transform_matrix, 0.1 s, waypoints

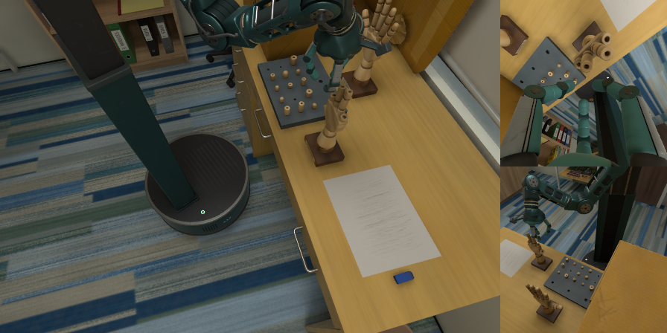R 302 -401 1017, 2 5 -100, -100 5 -2, 33, tips 0 -25 152, 21 12 153, -21 12 152. Base. Camera -136 -719 1512, 26 41 -87, 81 -59 -3
matrix: -0.050 -0.998 0.025 0.302 -0.997 0.051 0.052 -0.401 -0.053 -0.022 -0.998 1.017; gripper: 0.033; thumb: 0.000 -0.025 0.152; index: 0.021 0.012 0.153; middle: -0.021 0.012 0.152
base: 0.000 0.000 0.000

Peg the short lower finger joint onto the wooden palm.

matrix: -0.041 -0.999 0.021 0.300 -0.998 0.042 0.051 -0.361 -0.052 -0.019 -0.998 0.974; index: 0.022 0.012 0.153; middle: -0.022 0.012 0.152
base: 0.001 0.000 0.000
